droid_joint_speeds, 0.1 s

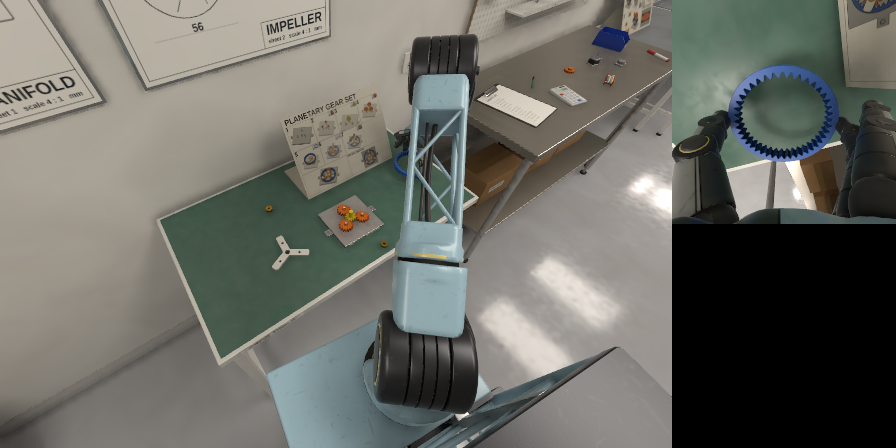R joints 33 58 -9 71 10 51 -31, 714 -514 59, 0 0 -100, 98 -22 1, 142, tips 0 -84 177, 30 108 170, 0 81 179, -30 105 171. Torso joints 574. Camera 7 170 868, 55 -27 -79, -44 -90 0

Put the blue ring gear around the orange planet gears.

[-0.16, -0.35, 0.00, 0.55, -0.01, -0.19, 0.10, 0.16, 0.000, 0.000, 0.000, 0.000, 0.000, 0.000, 0.000, -0.011, 0.002, 0.000, -0.018, 0.005, -0.001]
